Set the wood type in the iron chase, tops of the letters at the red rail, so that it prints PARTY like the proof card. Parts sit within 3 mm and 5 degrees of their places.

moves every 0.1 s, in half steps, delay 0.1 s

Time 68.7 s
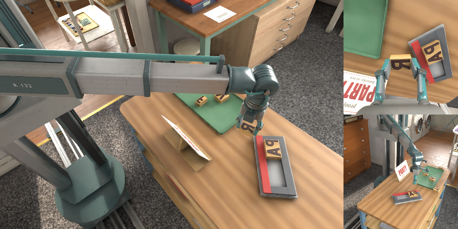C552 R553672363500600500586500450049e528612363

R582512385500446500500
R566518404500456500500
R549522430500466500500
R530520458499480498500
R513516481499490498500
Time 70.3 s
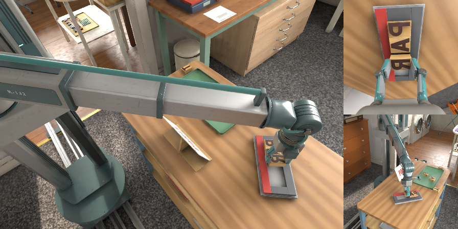C552 R571679337500600500599500489049e547619341

R501514504
R501514504
R501514504
R499512502
R499512502
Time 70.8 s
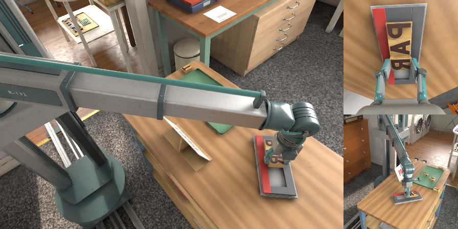C552 R571683338500600500599500489049e547621341

R500512500
R500514500
R500510500
R500506500
hold
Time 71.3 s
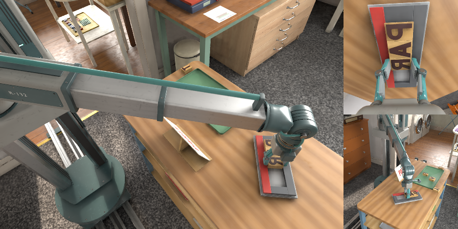C552 R571685338500600500599500489049e547624341

hold
R500504500500500500517
hold
hold
hold
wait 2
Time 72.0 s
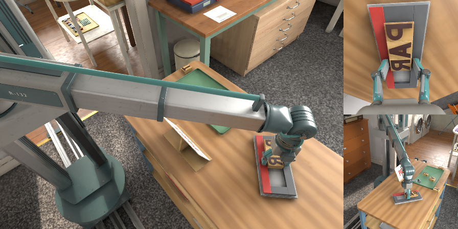C552 R571686338500600500599500489066e547624341

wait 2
R500484500
R499466502
R496444507500504500500
R491434518500508500500
R476442545499524502500
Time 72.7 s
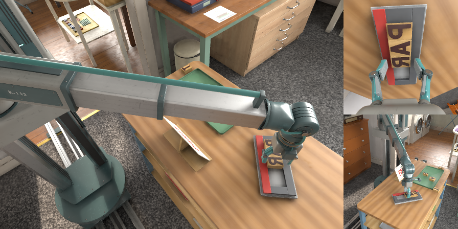C552 R571681339501600500599499489066e546620342

R461458577499538502500
R445476608500554500500
R434490625500564500500
R430498635500570500500
R429502638500570500500
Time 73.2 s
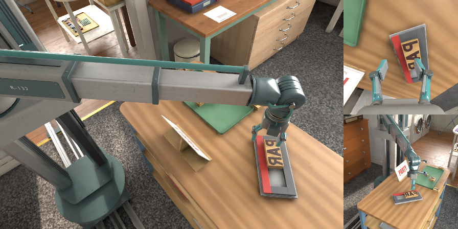C552 R563672355500600500592500460066e538612357

R429500638500570500500
R429500638502572501500
R429500637502572501500
R429500637502572501500
R429500638500572500500
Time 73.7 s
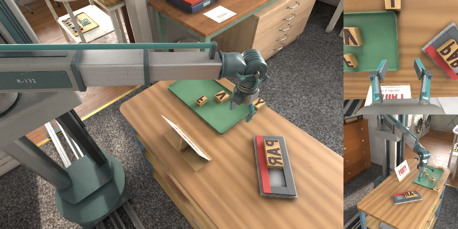C552 R547672386500600500558500419066e522612383

R429500638500572500500
R429500638502572501500
R429500637502572501500
R429500637502572501500
R429500638500570500500
